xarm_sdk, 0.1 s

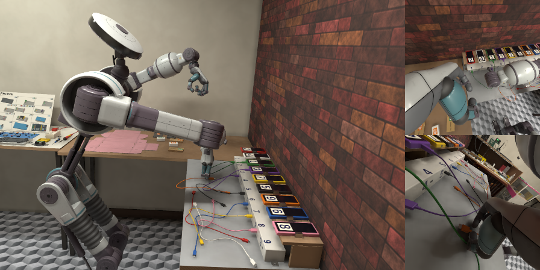R 544 197 6, 0 -4 -100, -18 -98 4, 3, tips 24 41 133, 26 75 136, 9 54 93. L 454 483 419, -34 -48 -81, -91 -6 42, 9, tips 24 -37 133, 26 -80 135, 9 -54 93. Base. Camera 435 -1366 707, 4 96 -28, 100 -2 6
right.set_servo_cartesian([543.6, 197.4, 6.2, 177.9, -0.4, -10.5])
right.set_gripper_position(21)
right.move_thumb(24.4, 41.4, 133.4)
right.move_index(26.4, 75.2, 135.8)
right.move_middle(8.5, 54.3, 92.9)
left.set_servo_cartesian([454.0, 483.5, 419.0, 152.6, -24.6, -74.1])
left.set_gripper_position(68)
left.move_thumb(24.2, -37.0, 133.2)
left.move_index(26.0, -79.7, 134.9)
left.move_middle(8.7, -54.1, 92.6)
base.move(0.0, 0.0, 0.0)

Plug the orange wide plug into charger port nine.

right.set_servo_cartesian([543.8, 197.4, -1.8, 178.0, -0.7, -10.4])
right.set_gripper_position(20)
right.move_thumb(24.5, 41.1, 133.2)
right.move_index(26.9, 75.3, 135.0)
right.move_middle(8.5, 54.3, 93.0)
left.set_servo_cartesian([453.6, 483.5, 419.2, 152.6, -24.7, -74.1])
left.set_gripper_position(65)
left.move_thumb(24.4, -37.5, 133.1)
left.move_index(25.3, -80.3, 134.7)
left.move_middle(8.7, -54.1, 92.8)
